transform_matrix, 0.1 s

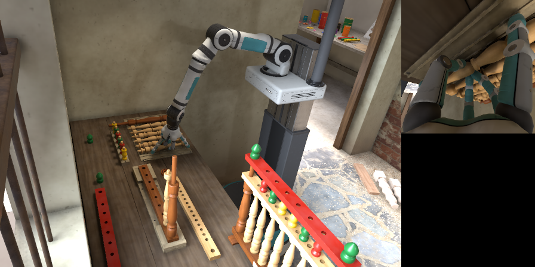R 605 -62 24, 1 -31 -95, 1 -95 31, 18, tips 0 -20 146, 99 -32 140, 6 14 144, -6 14 144, -100 -33 140. Base. Camera 1078 1321 1004, -37 -77 -52, -92 39 7
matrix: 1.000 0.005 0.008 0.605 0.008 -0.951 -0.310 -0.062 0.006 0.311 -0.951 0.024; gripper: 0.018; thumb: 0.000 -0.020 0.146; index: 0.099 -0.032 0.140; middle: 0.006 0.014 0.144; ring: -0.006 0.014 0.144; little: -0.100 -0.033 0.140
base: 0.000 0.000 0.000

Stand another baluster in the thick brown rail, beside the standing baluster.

matrix: 1.000 0.006 0.008 0.605 0.008 -0.950 -0.312 -0.061 0.005 0.312 -0.950 0.028; gripper: 0.003; thumb: 0.000 0.012 0.122; index: 0.095 -0.031 0.142; middle: 0.000 -0.008 0.131; ring: 0.000 -0.010 0.129; little: -0.098 -0.033 0.141
